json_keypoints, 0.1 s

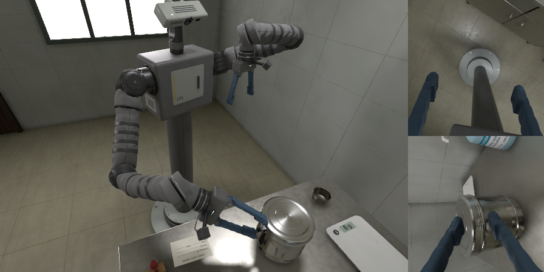R 706 -201 154, 70 59 -41, -14 -45 -88, 42. L 318 123 307, 0 0 -100, 5 -100 0, 124. Camera 855 -529 715, -61 51 -60, 63 78 2
{"right": {"points": [621.9, -271.5, 202.6, 709.9, -187.0, 180.8, 701.3, -214.9, 126.2]}, "left": {"points": [317.6, 122.7, 426.6, 321.3, 50.7, 306.7, 313.7, 194.5, 306.5]}}

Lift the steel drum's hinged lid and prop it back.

{"right": {"points": [633.2, -258.7, 215.9, 721.9, -175.9, 190.7, 712.9, -205.7, 137.2]}, "left": {"points": [317.5, 122.7, 426.6, 321.2, 50.6, 306.7, 313.7, 194.4, 306.5]}}
